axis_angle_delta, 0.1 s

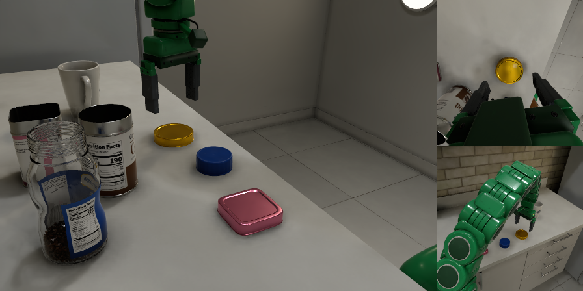R 592 335 85, 0 1 -100, 33 -94 -1, 94. Camera -86 601 343, 79 -43 -44, -47 -88 2

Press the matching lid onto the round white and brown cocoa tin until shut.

position: 0.1 -0.1 -0.2; rotation: -0.05 -1.00 -0.04 0.2
